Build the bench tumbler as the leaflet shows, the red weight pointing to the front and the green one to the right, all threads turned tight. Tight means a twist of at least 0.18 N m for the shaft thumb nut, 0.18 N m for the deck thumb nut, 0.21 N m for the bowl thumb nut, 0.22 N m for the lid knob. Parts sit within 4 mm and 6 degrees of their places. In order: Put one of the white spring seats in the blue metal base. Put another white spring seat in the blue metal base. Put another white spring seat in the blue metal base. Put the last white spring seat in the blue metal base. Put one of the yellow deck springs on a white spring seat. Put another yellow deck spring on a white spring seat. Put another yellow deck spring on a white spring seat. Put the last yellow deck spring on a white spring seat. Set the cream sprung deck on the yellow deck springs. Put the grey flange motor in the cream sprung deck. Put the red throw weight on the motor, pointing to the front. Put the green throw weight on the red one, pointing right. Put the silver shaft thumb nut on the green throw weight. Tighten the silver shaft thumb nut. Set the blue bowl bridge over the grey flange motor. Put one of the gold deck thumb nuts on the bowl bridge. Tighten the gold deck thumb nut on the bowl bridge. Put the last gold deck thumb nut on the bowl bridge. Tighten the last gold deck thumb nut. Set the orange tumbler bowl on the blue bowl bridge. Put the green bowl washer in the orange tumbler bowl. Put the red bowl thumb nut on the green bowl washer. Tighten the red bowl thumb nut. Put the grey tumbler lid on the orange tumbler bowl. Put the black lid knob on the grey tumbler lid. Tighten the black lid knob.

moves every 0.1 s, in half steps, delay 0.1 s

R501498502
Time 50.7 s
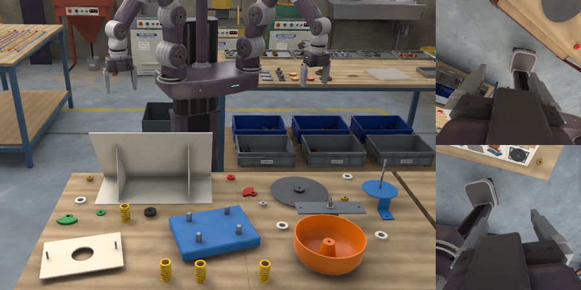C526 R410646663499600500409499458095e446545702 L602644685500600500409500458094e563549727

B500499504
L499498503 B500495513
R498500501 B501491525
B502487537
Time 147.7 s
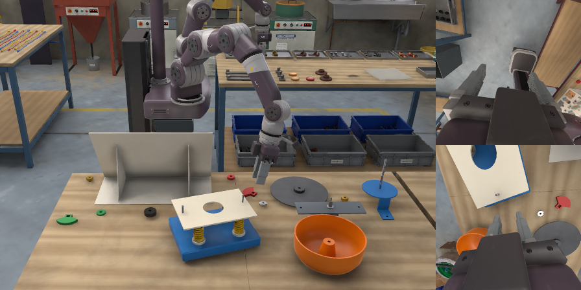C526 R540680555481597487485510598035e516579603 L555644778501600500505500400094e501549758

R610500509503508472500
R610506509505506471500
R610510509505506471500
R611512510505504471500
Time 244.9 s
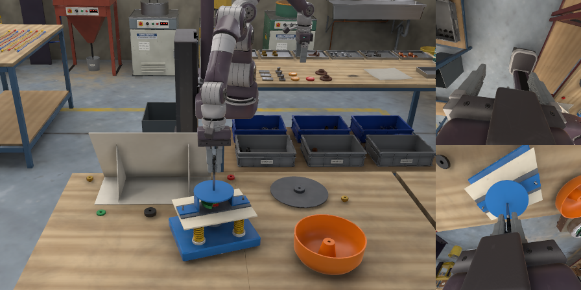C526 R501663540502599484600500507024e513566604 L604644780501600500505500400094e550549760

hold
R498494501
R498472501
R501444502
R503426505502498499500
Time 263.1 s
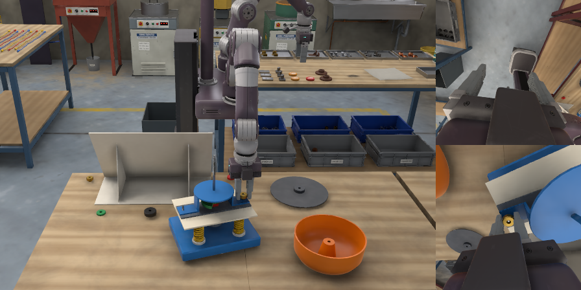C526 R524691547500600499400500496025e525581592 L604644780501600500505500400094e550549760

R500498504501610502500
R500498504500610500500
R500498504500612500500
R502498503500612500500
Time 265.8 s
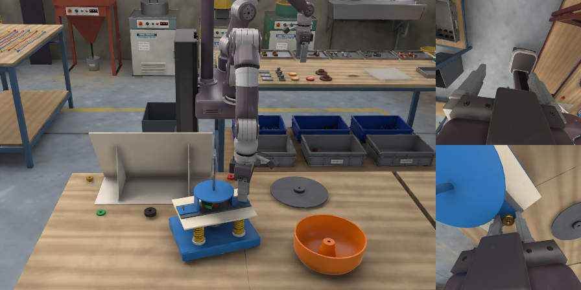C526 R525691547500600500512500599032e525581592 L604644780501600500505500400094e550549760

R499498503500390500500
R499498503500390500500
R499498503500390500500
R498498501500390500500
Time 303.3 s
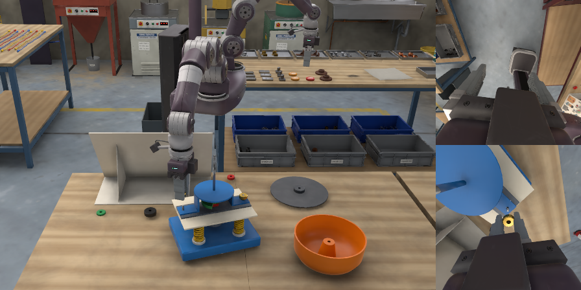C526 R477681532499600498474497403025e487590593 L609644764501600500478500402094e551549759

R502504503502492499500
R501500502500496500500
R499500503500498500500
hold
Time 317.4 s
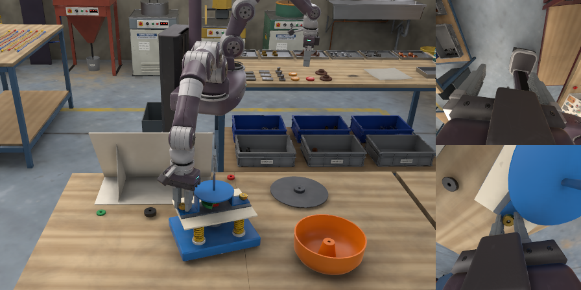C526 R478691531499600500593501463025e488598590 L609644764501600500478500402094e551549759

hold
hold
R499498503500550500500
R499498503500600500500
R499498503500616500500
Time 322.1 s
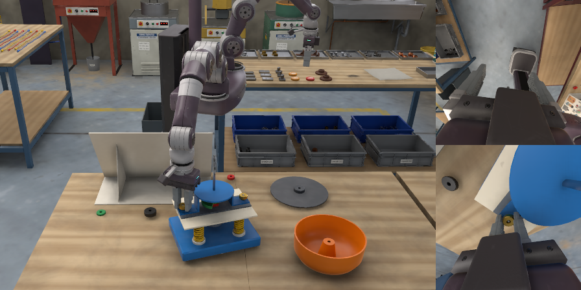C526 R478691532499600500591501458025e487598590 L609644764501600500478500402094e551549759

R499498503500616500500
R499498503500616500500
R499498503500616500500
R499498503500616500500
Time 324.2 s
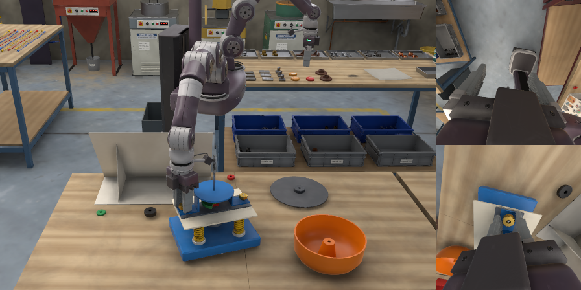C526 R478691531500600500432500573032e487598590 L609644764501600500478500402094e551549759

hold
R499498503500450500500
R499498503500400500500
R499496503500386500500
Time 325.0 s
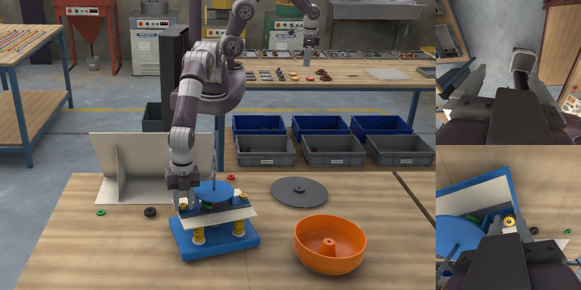C526 R478691532500600500406500467032e487598590 L609644764501600500478500402094e551549759

R498498501500384500500
R499498503500384500500
R499498503498384501500
R499498503498384501500
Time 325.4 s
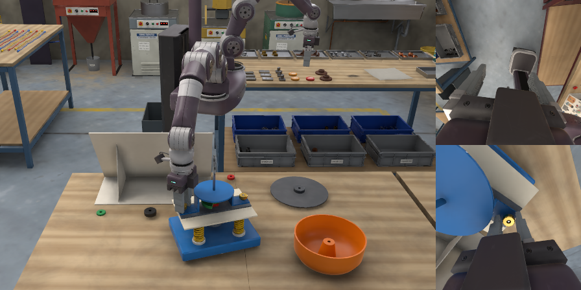C526 R478691532499600500467500406032e487599590 L609644764501600500478500402094e551549759

R499496503500384500500
R499498503500384500500
R499498503500384500500
R499498503500384500500
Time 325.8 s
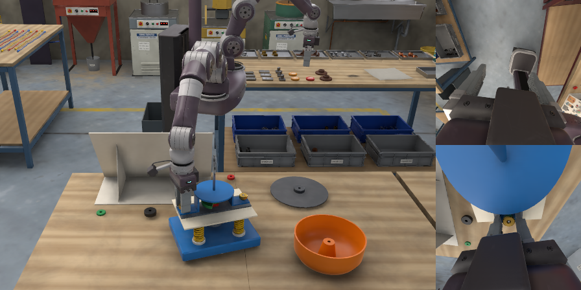C526 R478691532499600500553500415032e487598590 L609644764501600500478500402094e551549759

R498498501500392500469
R498498501500434500500
hold
hold
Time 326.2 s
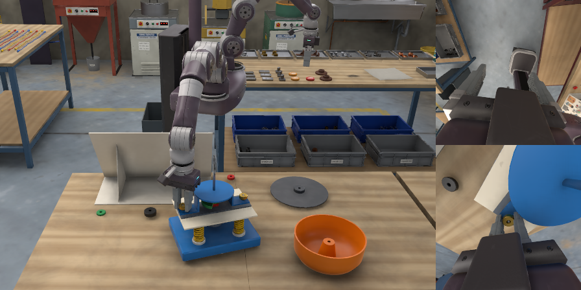C526 R478691532499600500593501463025e488598590 L609644764501600500478500402094e551549759

R499498503500500500500
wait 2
R499498503500550500500
R499498503500600500500
R499498503500614500500
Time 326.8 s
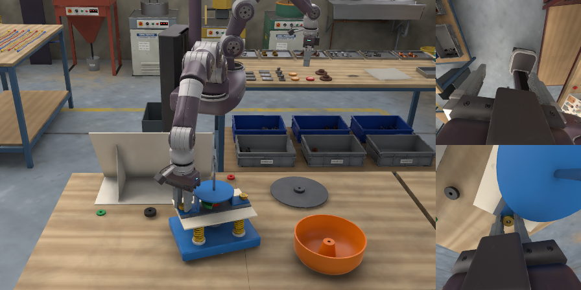C526 R478691532499600500580501440025e488598590 L609644764501600500478500402094e551549759

R499498503500616500500
R499498503500616500500
R499498503500616500500
R499498503500616500500
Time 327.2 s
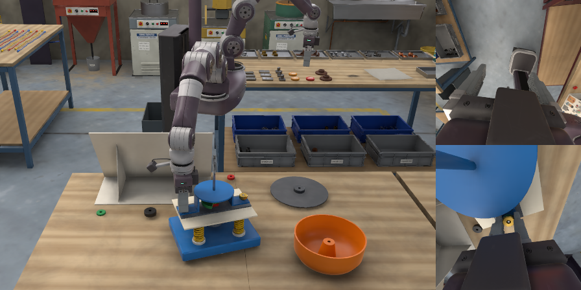C526 R478691531499600500504500400025e487598590 L609644764501600500478500402094e551549759

R499498503500618500500
R499498503500616500500
R499498503500616500500
R499498503500616500500
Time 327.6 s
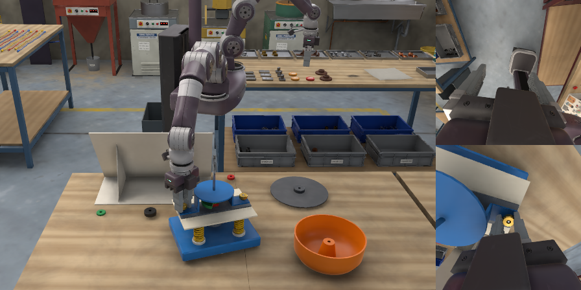C526 R478691531500600500424500435025e487598590 L609644764501600500478500402094e551549759

R499498503501616502500
R499498503501616502500
R499498503500616500500
R499498503498616501500
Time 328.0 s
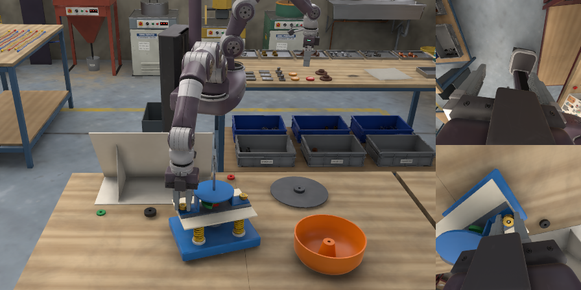C526 R478691531499600500402499519025e487599590 L609644764501600500478500402094e551549759

R499498503498608501510
R499498503500566500507
R501498502500522500500
hold
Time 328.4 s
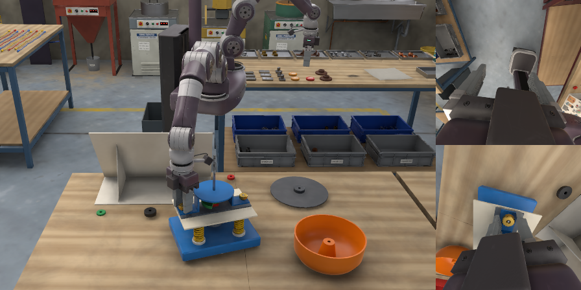C526 R478691532499600500432500573032e487598590 L609644764501600500478500402094e551549759

R499496503
hold
hold
hold
R499498503500450500500
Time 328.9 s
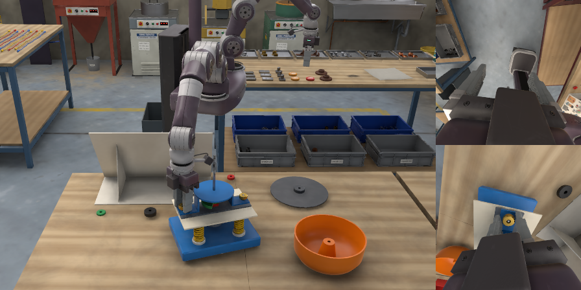C526 R478691532499600499432500573032e487598590 L609644764501600500478500402094e551549759

R499498503500400500500
R499498503500386500500
R499498503500384500500
R499498503500384500500
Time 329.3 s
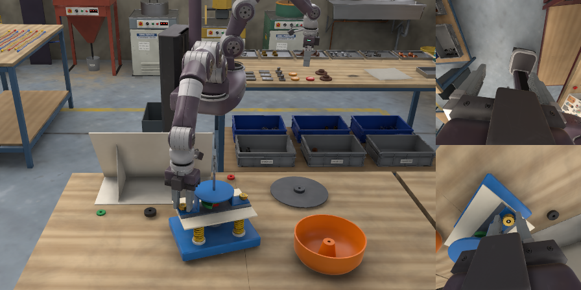C526 R478691532499600500402499522032e487598590 L609644764501600500478500402094e551549759

R498498501500384500500
R500498500500384500500
R501498502500384500500
R499498503500384500500
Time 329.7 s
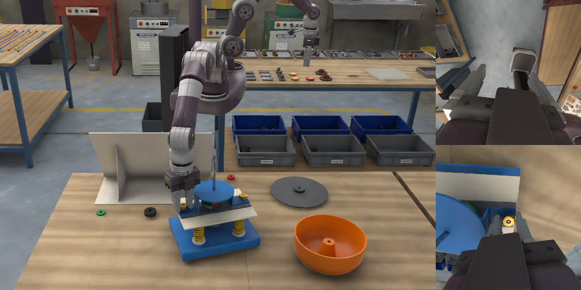C526 R478691531499600500422499438032e487598590 L609644764501600500478500402094e551549759

R499496503500384500500
R499496503500384500500
R499498503500384500500
R499498503500384500500
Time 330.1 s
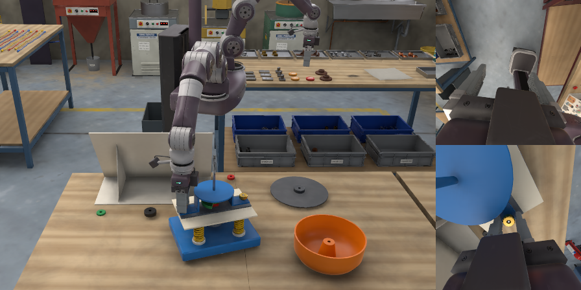C526 R478691532499600500500500400032e487598590 L609644764501600500478500402094e551549759

R498498501500384500500
R498498501500384500500
R499498503499392498468
R499498503499432498500
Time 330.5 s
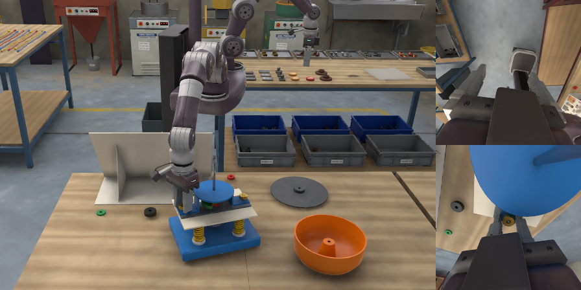C526 R478691531499600500578501437032e488599590 L609644764501600500478500402094e551549759

hold
hold
R499498503500500500500
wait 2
R499498503500550500500
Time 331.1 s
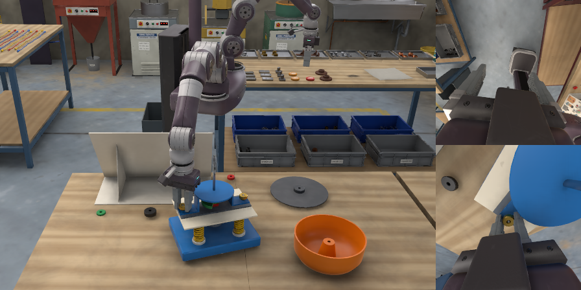C526 R478691532499600500593501463025e487598590 L609644764501600500478500402094e551549759

R499498503500600500500
R499498503500614500500
R499498503500616500500
R499498503500616500500
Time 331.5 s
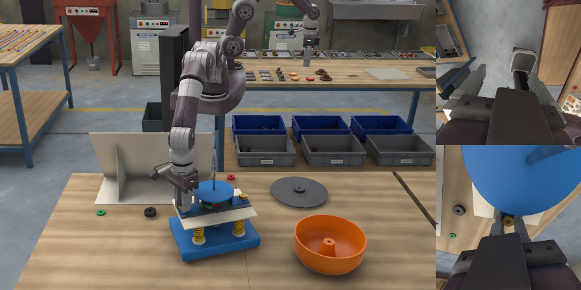C526 R478691531499600500556500417025e487598590 L609644764501600500478500402094e551549759

R499498503500616500500
R499498503500616500500
R499498503500616500500
R499498503501616502500
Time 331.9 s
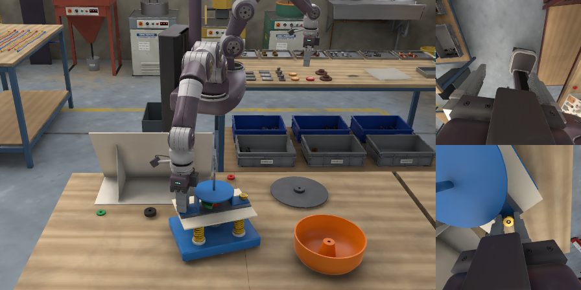C526 R478691531499600500470499404025e487598590 L609644764501600500478500402094e551549759

R499498503501616502500
R499498503500616500500
R499498503500616500500
R499498503500616500500
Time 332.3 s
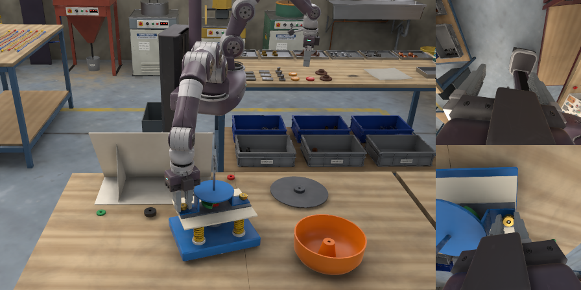C526 R478691531499600500407499463025e487599590 L609644764501600500478500402094e551549759

R499498503500616500500
R499498503500618500500
R499498503500610500510
R499498503500566500507
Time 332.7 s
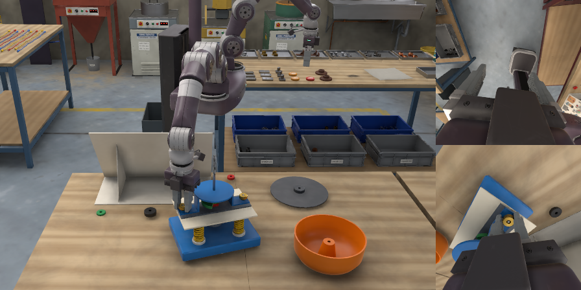C526 R478691531500600500414500550025e487599590 L609644764501600500478500402094e551549759

hold
R501496502498502501500
hold
R499498503500500500500
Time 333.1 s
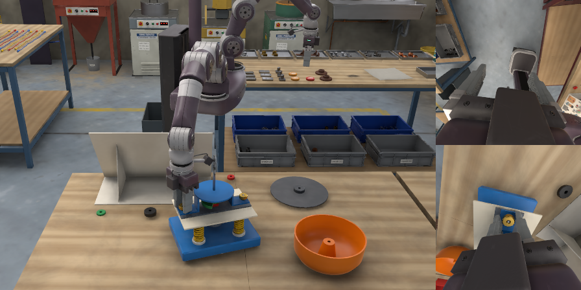C526 R478691531499600499432500573032e487598590 L609644764501600500478500402094e551549759

hold
hold
hold
R499498503500454500500
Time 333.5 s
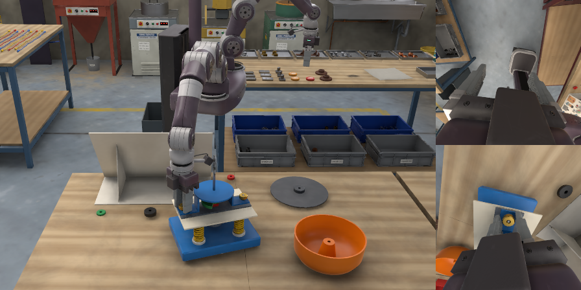C526 R478691532499600499432500573032e487598590 L609644764501600500478500402094e551549759

R499498503500408500500
R499496503500396500500
R499496503500394500500
R499498503500394500500
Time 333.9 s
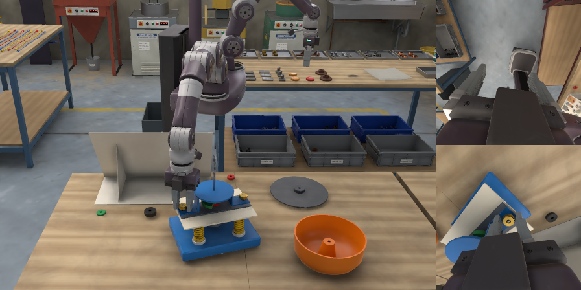C526 R478691532499600500402499517032e487598590 L609644764501600500478500402094e551549759

R499498503500394500500
R500498500500394500500
R500498500500394500500
R499498503500394500500
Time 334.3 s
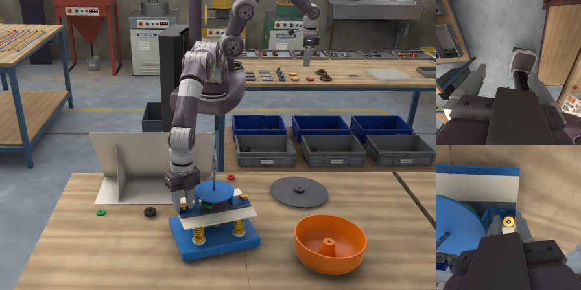C526 R478691531499600500420499440032e487598590 L609644764501600500478500402094e551549759

R499498503500394500500
R499498503500394500500
R499498503500396500500
R499496503500396500500
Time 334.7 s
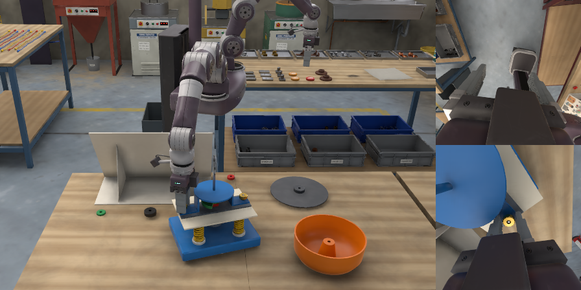C526 R478691532499600500489500401032e487599590 L609644764501600500478500402094e551549759

R499496503500394500500
R498498501499394498500
R498498501499402498468
R499498503500440500500
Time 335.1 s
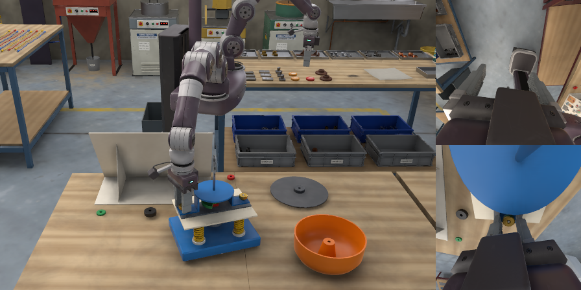C526 R478691531499600500564500423032e487598590 L609644764501600500478500402094e551549759

R499498503500480500500
hold
hold
hold
R499498503500546500500
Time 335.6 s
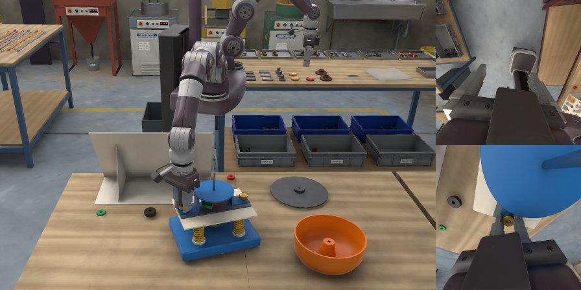C526 R478691531499600500577501436025e487599590 L609644764501600500478500402094e551549759

R499498503500590500500
R499498503500604500500
R499498503500606500500
R499498503500606500500
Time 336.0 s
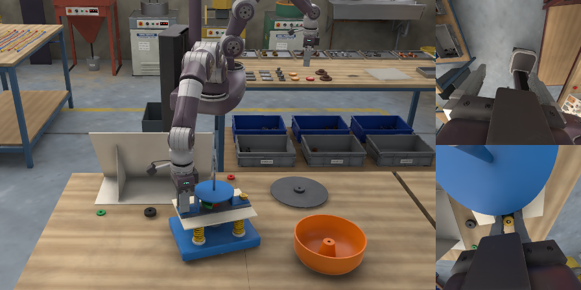C526 R478691531499600500523500403025e487599590 L609644764501600500478500402094e551549759

R499498503500606500500
R499498503501606502500
R499498503501606502500
R499498503500606500500
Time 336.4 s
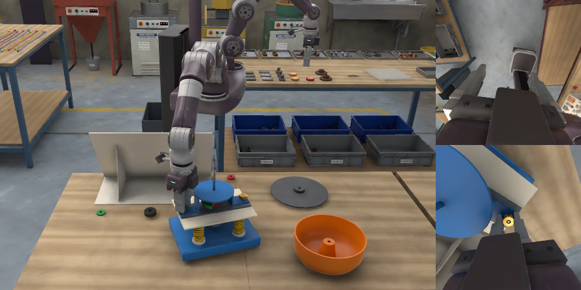C526 R478691531499600500444499417025e487599590 L609644764501600500478500402094e551549759

R501498502500606500500
R499498503500606500500
R499498503500606500500
R499498503500606500500
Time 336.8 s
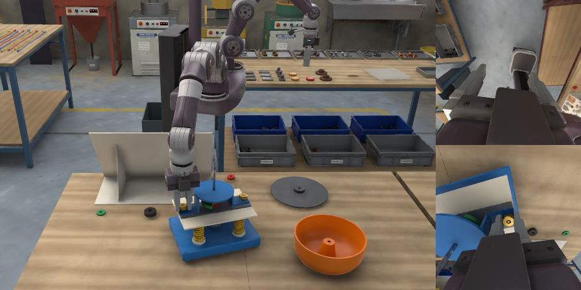C526 R478691532499600500401499484025e487599590 L609644764501600500478500402094e551549759

R499498503498606501500
R499498503498604501500
R499498503500598500510
R499498503500562500507
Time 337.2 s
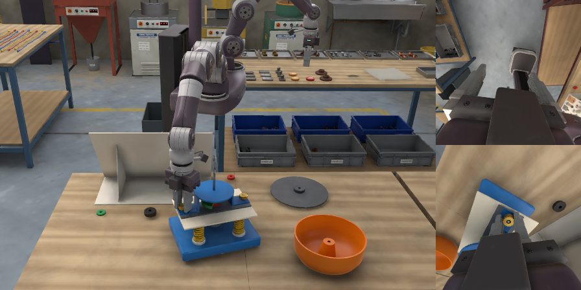C526 R478691531499600499420500560026e487598590 L609644764501600500478500402094e551549759

hold
R501498502500502500500
hold
hold
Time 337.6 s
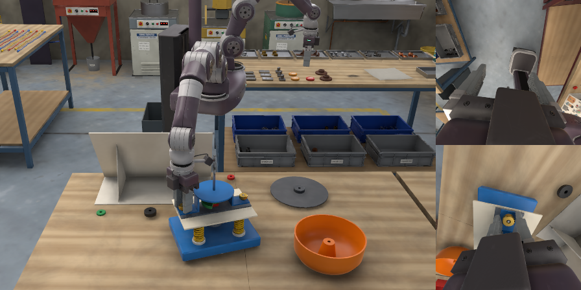C526 R478692532499600500432500573032e487598590 L609644764501600500478500402094e551549759

hold
R499496503500450500500
R499496503500402500500
R499498503500388500500
R498498501500384500500
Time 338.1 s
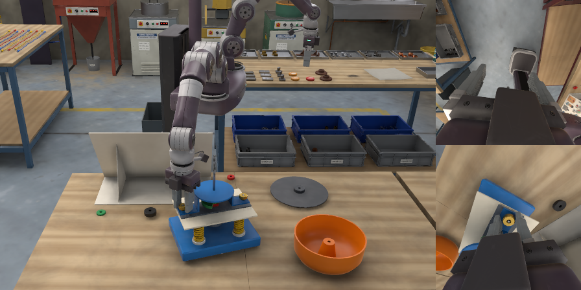C526 R478691532499600500410499544032e487598590 L609644764501600500478500402094e551549759

R498498501500384500500
R499498503500384500500
R499498503500386500500
R499498503500394500468
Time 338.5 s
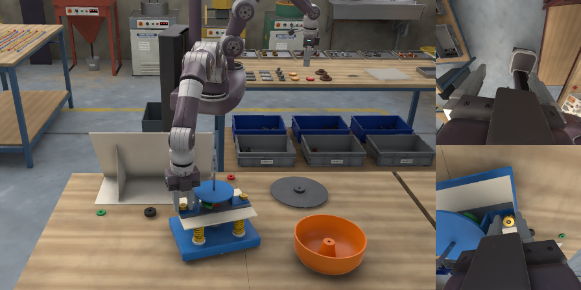C526 R478691531499600500409499458032e487599590 L609644764501600500478500402094e551549759

R499498503500434500500
R499498503500478500500
hold
R499498503500500500500
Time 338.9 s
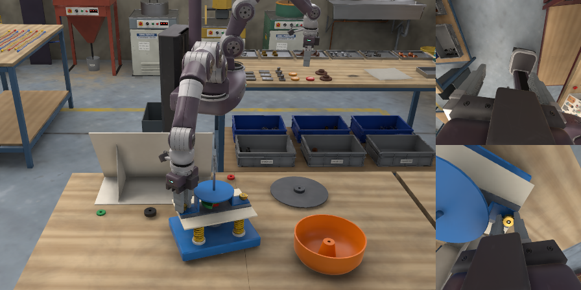C526 R478691531499600500442499419025e487599590 L609644764501600500478500402094e551549759

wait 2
R499498503500538500500
R499498503500578500500
R499498503500590500500
R499498503500590500500
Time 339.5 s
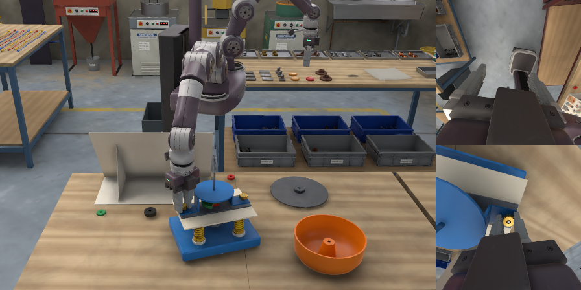C526 R478692531499600500421499439025e487599590 L609644764501600500478500402094e551549759

R499498503500592500500
R501496502499588498500
R501496502499560498500
R499498503500528500500
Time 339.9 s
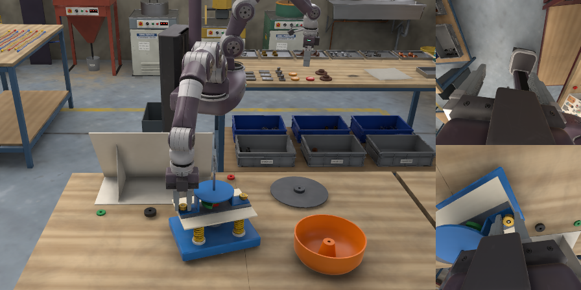C526 R478691531499600500400499502026e487599590 L609644764501600500478500402094e551549759

R499498503500510500500
hold
hold
R499498503500542500500
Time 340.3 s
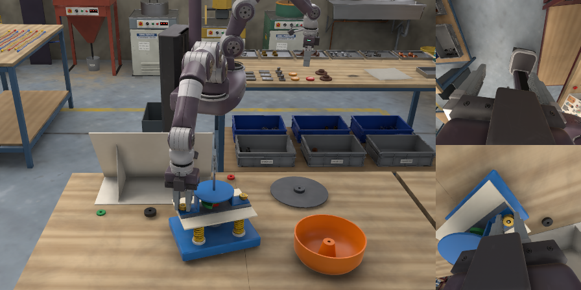C526 R478691532499600500401499515025e487599590 L609644764501600500478500402094e551549759

R499498503500580500500
R501498502500582500500
R501498502500570500500
R499498503500544500500
